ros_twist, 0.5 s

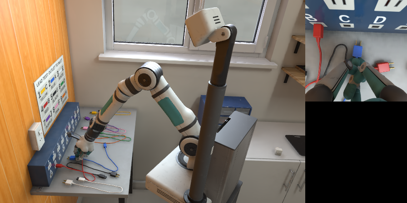R 621 230 20, 38 32 -87, -16 -90 -40, 11, tips 0 24 109, -23 9 82, 5 6 145, 4 -8 129, -7 -4 145. Base. Camera -285 825 944, 51 -71 -48, -80 -60 5

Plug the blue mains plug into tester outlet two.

twist: {linear: {x: 0.000, y: 0.000, z: 0.000}, angular: {x: 0.00, y: 0.00, z: 0.00}}
gripper: {position: 0.018}
thumb: {thumb_x: 0.000, thumb_y: 0.000, thumb_z: 0.000}
index: {index_x: 0.000, index_y: 0.000, index_z: 0.000}
middle: {middle_x: 0.019, middle_y: 0.023, middle_z: 0.012}
ring: {ring_x: 0.000, ring_y: 0.000, ring_z: 0.000}
little: {little_x: -0.018, little_y: -0.006, little_z: 0.006}
cmd_vel: {linear: {x: 0.000, y: 0.000}, angular: {z: 0.000}}
